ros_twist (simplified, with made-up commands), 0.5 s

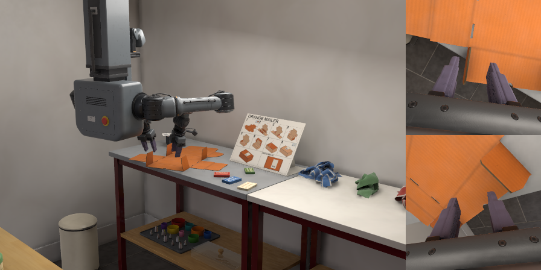R 404 -77 93, 17 33 -93, -46 -81 -37, 45. L 374 82 96, 38 3 -92, 18 -98 4, 45. Base. Camera -1683 -1734 790, 80 56 -22, 58 -82 0

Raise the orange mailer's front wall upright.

right_twist: {linear: {x: -0.035, y: 0.021, z: 0.034}, angular: {x: 0.27, y: -0.01, z: -1.46}}
right_gripper: {position: 0.045}
left_twist: {linear: {x: -0.015, y: 0.009, z: -0.098}, angular: {x: 0.14, y: -0.47, z: 0.02}}
left_gripper: {position: 0.045}
cmd_vel: {linear: {x: 0.000, y: 0.000}, angular: {z: 0.000}}
